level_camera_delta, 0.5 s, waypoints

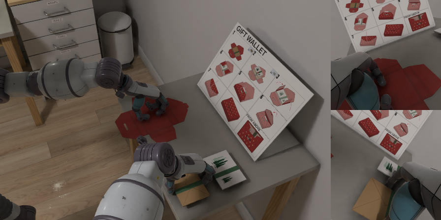R 72 970 589, 0 100 -1, 91 1 41, 89, tips 22 3 153, 30 112 155, 6 113 155. L -44 999 891, 15 96 -22, -90 4 -43, 12, tips 25 -35 133, 26 -81 135, 8 -54 93. Camera 1820, 0 73 68, 100 0 0

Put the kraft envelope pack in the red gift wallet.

R498484503500500500485t500509500i500494501m500496500 L500492500500500500502t500502501i500500500m500500500
